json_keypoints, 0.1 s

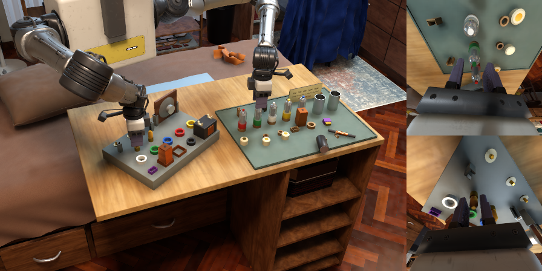R 243 -24 870, 0 -1 -100, -94 34 0, 24. L 316 433 901, 0 0 -100, 89 -46 0, 40. Base. Camera 1344 -492 1829, -65 43 -62, 54 84 1
{"right": {"points": [243.2, -23.3, 989.9, 264.3, -31.4, 870.0, 222.5, -16.5, 869.9]}, "left": {"points": [315.5, 433.2, 1020.7, 342.6, 419.5, 900.8, 288.9, 447.1, 900.7]}, "base": [0.0, 0.0, 0.000]}

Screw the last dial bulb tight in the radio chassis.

{"right": {"points": [243.3, -23.6, 990.0, 254.0, -28.0, 870.0, 233.2, -20.5, 869.9]}, "left": {"points": [315.5, 433.2, 1020.7, 342.6, 419.4, 900.8, 288.9, 447.0, 900.7]}}
